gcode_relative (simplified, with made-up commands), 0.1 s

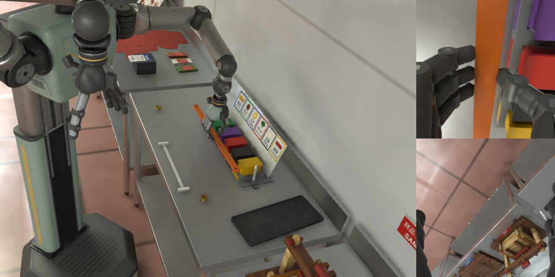R 455 -309 549, 0 0 -100, 0 100 0, 126, tips 0 -75 145, 23 74 147, 0 74 147, -23 74 147. L 445 385 110, 0 -1 -100, 65 76 -1, 19, tips 0 19 144, 23 -17 147, 0 -17 146, -23 -17 147. Base. Camera 1033 -917 1101, -35 74 -58, 86 49 11

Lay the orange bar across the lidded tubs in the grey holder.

T2 G91 G1 X11.2 Y21.3 Z5.6 A-0.1 B0.1 C0.2 S3.6
